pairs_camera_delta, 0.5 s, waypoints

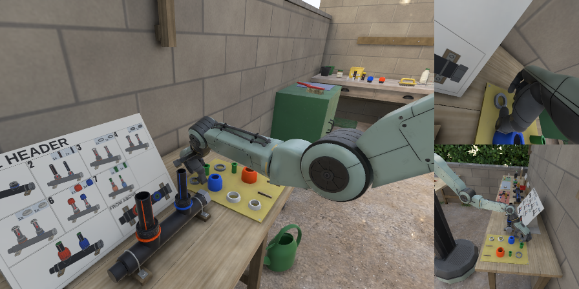R -75 118 813, 18 82 54, -55 -37 75, 26, tips 22 25 129, 22 87 130, 7 53 89, -13 49 79. Base. Camera 475, 2 -90 -43

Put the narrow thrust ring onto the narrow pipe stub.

position x=-1 y=+17 z=+8 rotation rx=+0.1 ry=-0.1 rz=+0.2 grip=+1 thumb thumb_x=+1 thumb_y=+0 thumb_z=+0 index index_x=+0 index_y=+1 index_z=+1 middle middle_x=+0 middle_y=+0 middle_z=+0 ring ring_x=+0 ring_y=+0 ring_z=+1 | base forward=+0 left=+0 turn_left=+0.0
